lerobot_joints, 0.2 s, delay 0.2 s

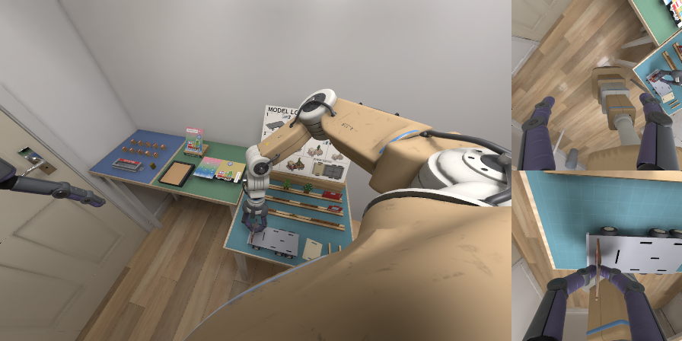R joints 80 27 -125 93 -46 4 -66, 302 -202 925, -19 19 -96, -76 -65 2, 0, tips 0 -6 145, 0 8 146. L joints 131 15 -106 94 -84 39 -105, 376 162 1306, 0 0 -100, 0 -100 0, 126, tips 0 75 146, 0 -74 147. Torso joints 700. Base. Head -36 48. Camera 80 -47 1567, 54 -39 -75, -59 -81 0
{"right_j1.pos": 80.1, "right_j2.pos": 27.4, "right_j3.pos": -125.1, "right_j4.pos": 93.3, "right_j5.pos": -45.5, "right_j6.pos": 3.5, "right_j7.pos": -65.8, "right_grip.pos": 0, "right_thumb_x.pos": 0.0, "right_thumb_y.pos": -6.3, "right_thumb_z.pos": 145.1, "right_index_x.pos": 0.0, "right_index_y.pos": 7.7, "right_index_z.pos": 145.8, "left_j1.pos": 131.2, "left_j2.pos": 15.5, "left_j3.pos": -106.2, "left_j4.pos": 93.9, "left_j5.pos": -83.7, "left_j6.pos": 39.0, "left_j7.pos": -105.1, "left_grip.pos": 100, "left_thumb_x.pos": 0.0, "left_thumb_y.pos": 74.6, "left_thumb_z.pos": 146.0, "left_index_x.pos": 0.0, "left_index_y.pos": -74.0, "left_index_z.pos": 146.6, "t1.pos": 699.5, "forward.pos": 0.0, "left.pos": 0.0, "turn_left.pos": 0.0, "pan.pos": -35.9, "tilt.pos": 48.0}

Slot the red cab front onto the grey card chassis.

{"right_j1.pos": 80.6, "right_j2.pos": 27.6, "right_j3.pos": -124.9, "right_j4.pos": 93.9, "right_j5.pos": -45.9, "right_j6.pos": 3.6, "right_j7.pos": -65.5, "right_grip.pos": 0, "right_thumb_x.pos": 0.0, "right_thumb_y.pos": 5.5, "right_thumb_z.pos": 139.3, "right_index_x.pos": 0.0, "right_index_y.pos": -9.9, "right_index_z.pos": 136.9, "left_j1.pos": 131.2, "left_j2.pos": 15.5, "left_j3.pos": -106.2, "left_j4.pos": 94.0, "left_j5.pos": -83.7, "left_j6.pos": 39.0, "left_j7.pos": -105.1, "left_grip.pos": 100, "left_thumb_x.pos": 0.0, "left_thumb_y.pos": 74.6, "left_thumb_z.pos": 146.0, "left_index_x.pos": 0.0, "left_index_y.pos": -74.0, "left_index_z.pos": 146.6, "t1.pos": 699.5, "forward.pos": 0.2, "left.pos": 0.1, "turn_left.pos": 0.0, "pan.pos": -35.9, "tilt.pos": 48.0}
